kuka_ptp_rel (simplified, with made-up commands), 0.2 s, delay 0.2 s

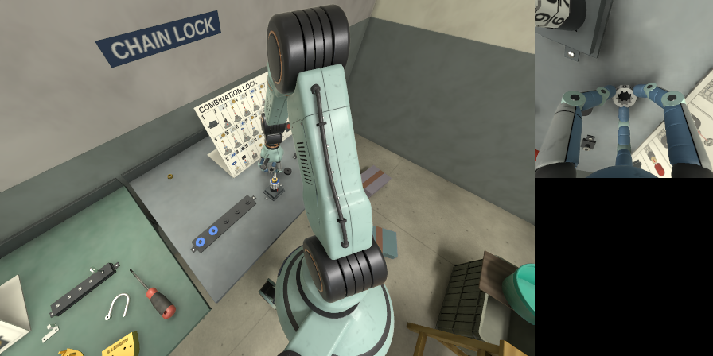R joints 29 31 114 7 29 -28, 373 -221 16, -1 0 -100, 99 -11 -1, 30, tips 0 -22 146, 20 12 147, -20 12 146. Torso joints 282. Base. Camera 23 159 672, 41 -41 -82, -71 -71 0

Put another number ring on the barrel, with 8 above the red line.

PTP_REL {A1 -0.03, A2 -6.80, A3 3.56, A4 -0.47, A5 3.18, A6 1.61}
GRIP(15.0)
